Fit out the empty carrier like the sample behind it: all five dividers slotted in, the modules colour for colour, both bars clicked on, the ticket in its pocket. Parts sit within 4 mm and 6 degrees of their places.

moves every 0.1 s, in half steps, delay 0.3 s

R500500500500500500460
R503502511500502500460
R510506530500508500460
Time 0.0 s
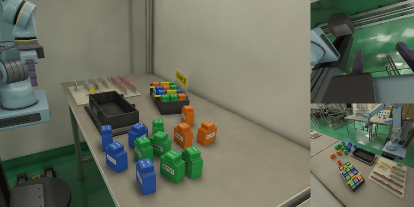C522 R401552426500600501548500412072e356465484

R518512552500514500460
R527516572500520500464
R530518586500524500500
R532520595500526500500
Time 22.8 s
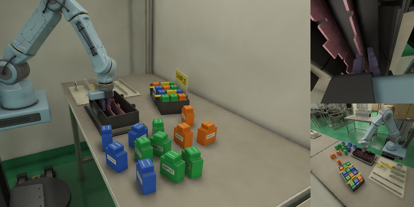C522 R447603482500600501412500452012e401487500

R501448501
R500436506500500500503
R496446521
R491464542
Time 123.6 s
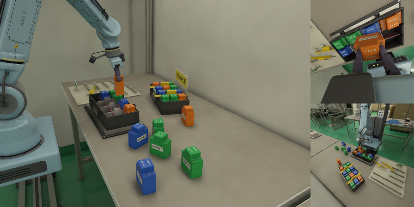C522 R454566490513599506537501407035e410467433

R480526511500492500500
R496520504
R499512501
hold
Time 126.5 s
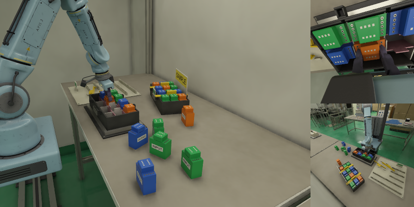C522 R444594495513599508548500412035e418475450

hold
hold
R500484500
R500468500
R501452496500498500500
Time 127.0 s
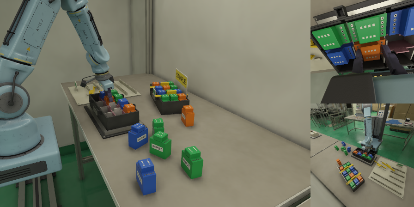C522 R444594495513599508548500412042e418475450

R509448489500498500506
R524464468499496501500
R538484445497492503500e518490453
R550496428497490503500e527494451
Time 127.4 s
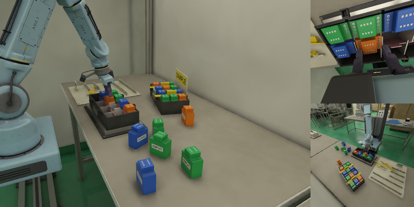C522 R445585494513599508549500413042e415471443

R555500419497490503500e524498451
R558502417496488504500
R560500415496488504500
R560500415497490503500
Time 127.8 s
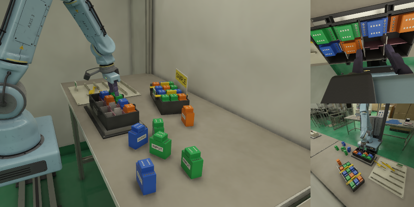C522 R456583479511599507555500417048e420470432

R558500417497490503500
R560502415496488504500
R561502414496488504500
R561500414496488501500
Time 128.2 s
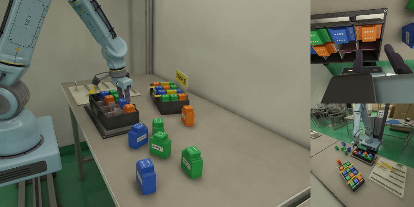C522 R469583461507600505562500422048e425470422

R560498415496488501500
R557500418497490503500
R561502414496490504500
R560502415496488504500
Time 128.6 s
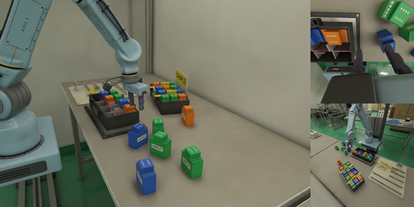C522 R482583442505600503569499428048e431473412

R557500418497488503500
R551504427497490503500e528524455
R543510441497492503500
R527520462
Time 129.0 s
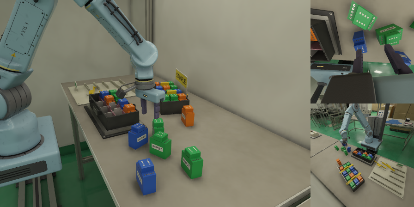C522 R496583424501600501575500434048e438477402

R511526483500498500500
R504520496
R501510499
hold
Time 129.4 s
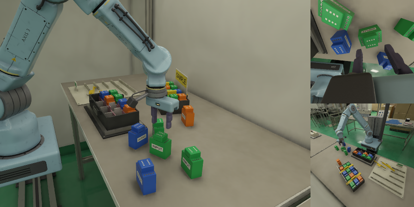C522 R502587415500600500578500437048e443482397

R499502501
hold
hold
hold
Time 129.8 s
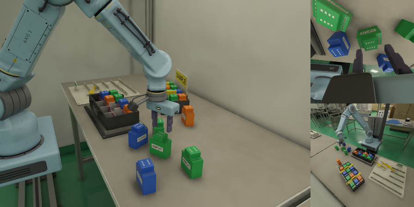C522 R502588415500600500578500437048e444482397

R500518497500494500500
R500538494500490500500
R500542494
R500534497500498500500
R501522499
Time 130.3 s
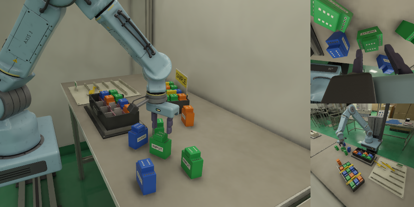C522 R502593414500600500580500441048e446484396

hold
hold
R500500500500500500479
hold
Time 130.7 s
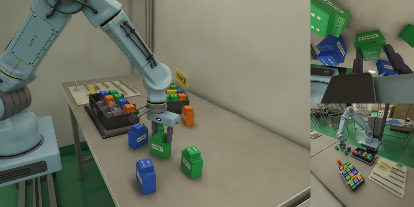C522 R502598414500600500581500441048e449487396

hold
hold
hold
hold
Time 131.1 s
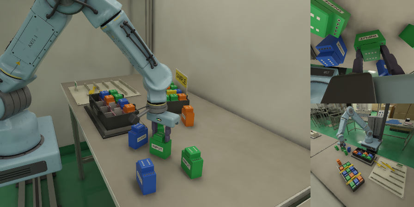C522 R502598414500600500581500441036e449487396

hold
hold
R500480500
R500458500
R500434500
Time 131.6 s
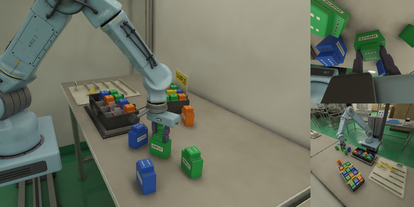C522 R502598414500600500581500441035e449487396

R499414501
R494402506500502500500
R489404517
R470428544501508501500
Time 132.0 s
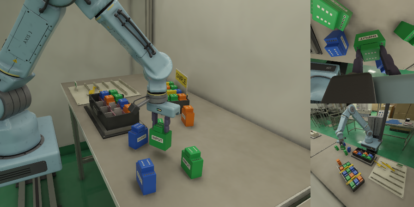C522 R502584414500600500581500441036e442481396

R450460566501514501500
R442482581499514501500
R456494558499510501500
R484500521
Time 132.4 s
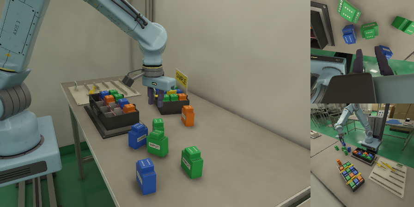C522 R496568423500600501577501436027e430473402

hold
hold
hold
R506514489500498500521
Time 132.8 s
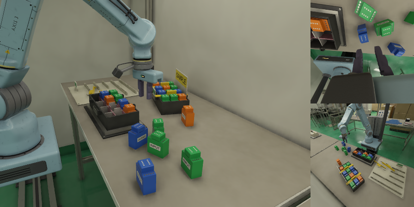C522 R490567430500600500574500433027e427471406

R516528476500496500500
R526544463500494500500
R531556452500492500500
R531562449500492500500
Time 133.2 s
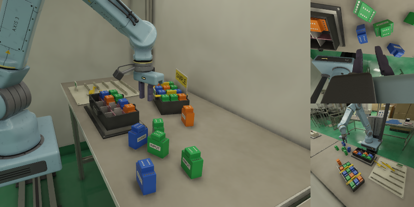C522 R492570428499600500575501434037e429472405

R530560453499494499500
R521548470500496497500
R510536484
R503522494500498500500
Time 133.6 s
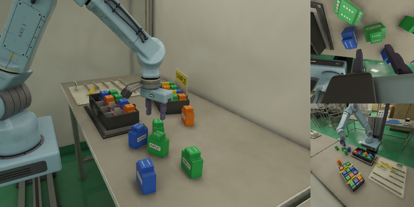C522 R498583417499600500579500438048e439478399

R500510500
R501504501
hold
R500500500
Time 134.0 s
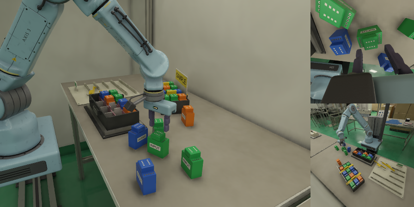C522 R500589415500600500580500440048e443481398

hold
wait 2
R500518500
R501534499
R503540497
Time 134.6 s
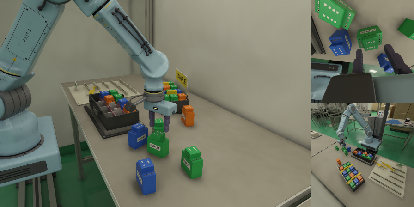C522 R500589415500600500580500440048e443481398

R503534497
R501520499
hold
R500500500
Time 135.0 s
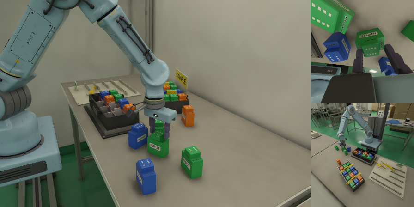C522 R500596415500600500580500440048e448485398

R500500500500498500479
hold
R500500500500500500500
hold
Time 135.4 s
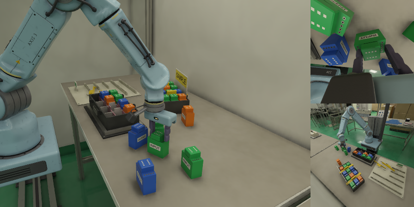C522 R500597415500600500580500440047e448485398

hold
hold
hold
hold
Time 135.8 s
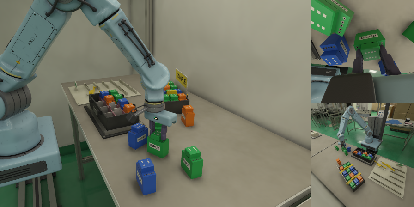C522 R500597415500600500580500440035e448485398

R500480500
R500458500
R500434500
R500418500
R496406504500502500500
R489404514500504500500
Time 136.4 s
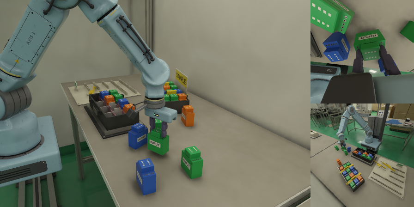C522 R500591415500600500580500440035e443482398

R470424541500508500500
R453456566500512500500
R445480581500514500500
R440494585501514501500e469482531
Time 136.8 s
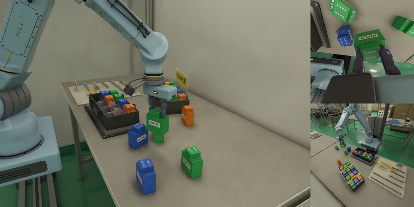C522 R498571417500600500579500438036e431473401

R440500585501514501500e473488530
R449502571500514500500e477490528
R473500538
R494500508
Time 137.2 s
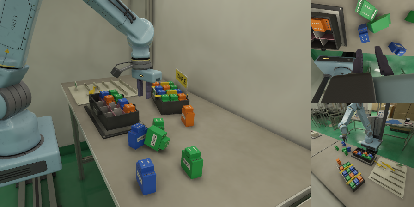C522 R486567435500600500572500430027e423469409

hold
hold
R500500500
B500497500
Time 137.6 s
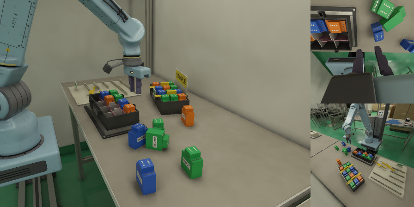C522 R481567442500600500568500427027e422468411

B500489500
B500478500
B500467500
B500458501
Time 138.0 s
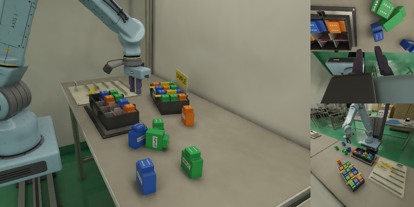C522 R481567441500600500568500427027e422468409

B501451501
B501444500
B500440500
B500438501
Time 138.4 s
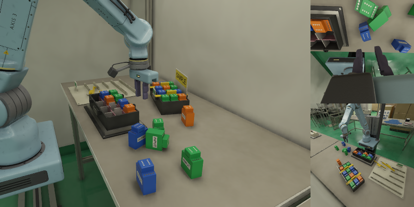C522 R490567425500600500568500427027e431468394

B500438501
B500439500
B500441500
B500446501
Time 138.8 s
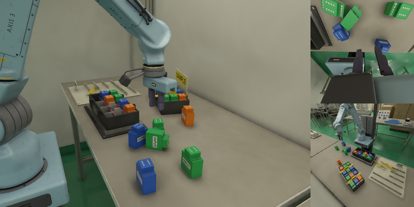C522 R503567401500600500568500427027e444468370

B500453501
B500462500
B500471500
B500481500
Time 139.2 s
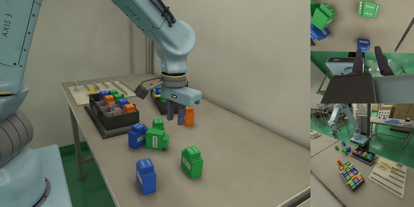C522 R514567380500600500569500427027e456468349

B500491500
hold
hold
hold
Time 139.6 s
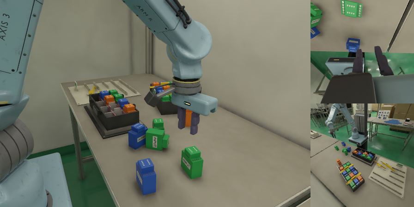C522 R519567372500600500569500427027e460468341

hold
hold
R499502504500494500521
R499504510501486501500
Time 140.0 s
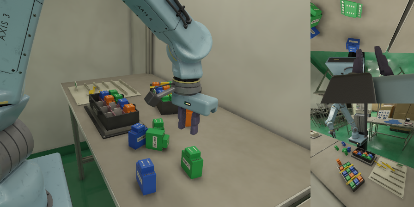C522 R519567372500600500569500427027e460468341

R499508516500478503500
R497510517500472503500
R496512521501468501500
R496512524503466503500
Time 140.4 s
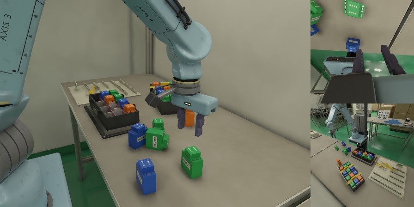C522 R519568374499600500575501434048e461469341

R497512525501464504500
R496512524501464504500
R496512524503464503500
R496512524504466501500
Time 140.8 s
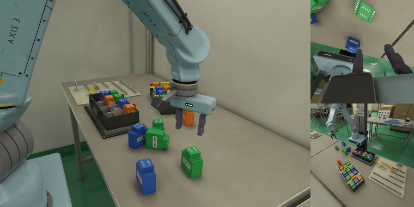C522 R518570379497600501590504456048e465471341

R496512524503466503500
R496512524503464503500
R497512523503464503500
R497512523503466503500
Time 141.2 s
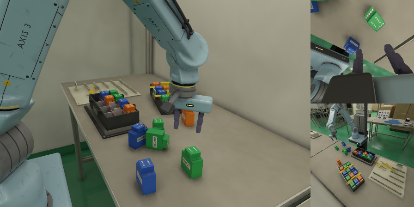C522 R516573384494600502598506482048e470473341

R496512524504466501500
R496512524506464503500
R496512524506466503500
R497512525504466501500
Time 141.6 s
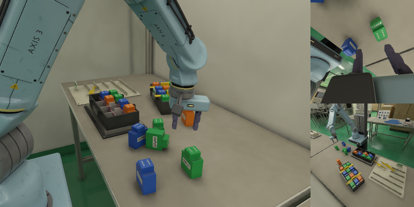C522 R516576390491600502599508510048e474476342

R496512524504464501500
R496512524506464503500e528520497
R496512524506466503500e527520496
R496512524506466503500
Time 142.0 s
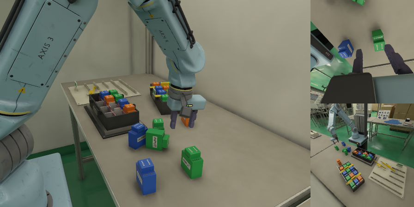C522 R515579395489599503592509537048e479479342

R497512525506464503500
R496512524507464501500
R496512524506466500500
R496512524507466501500
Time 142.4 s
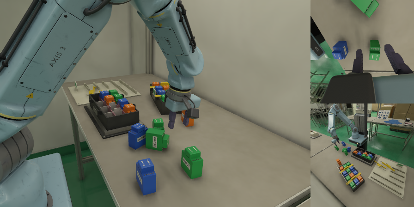C522 R514581401485599504579509561048e485483342

R496514524507464501500
R497512523507464501500
R496512524507466501500
R497512523507468501500
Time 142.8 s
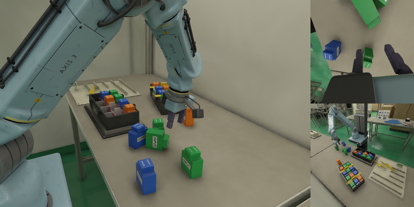C522 R513584406483598505559506580048e490487343

R497514523507470501500
R496518518506474500500
R497526511503482500500
R500530506501492501500
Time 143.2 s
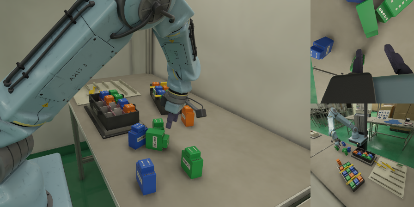C522 R512587411481598506537501593048e495492344

R501522501
R500510500
R497504500
hold
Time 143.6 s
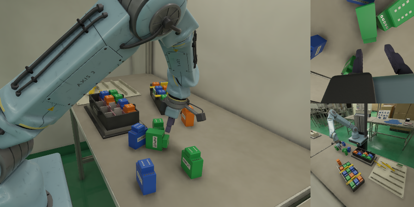C522 R512592413480598506529500596048e498496346

hold
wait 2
R494516503
R489532506
R489542506
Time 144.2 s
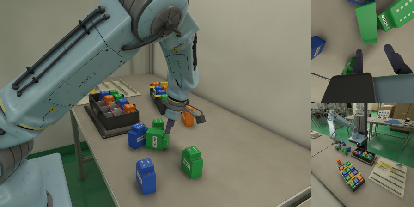C522 R511593413480598506529500596048e499496346

R490542504
R492538506
R494532506
R496520504
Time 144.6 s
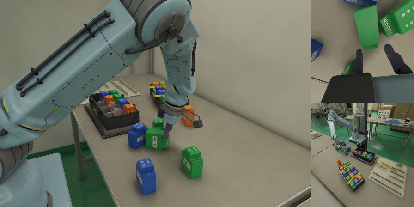C522 R509600414480598506529500596048e501500349

R500506503
hold
R500500500500500500460
R500500500500500500460
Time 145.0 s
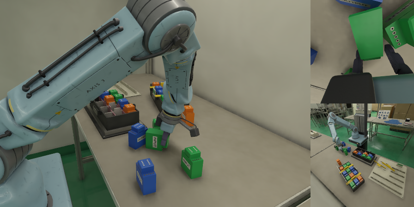C522 R508606415480598506529500596048e503502351

R500500500500500500460
R500500500500500500464
hold
hold
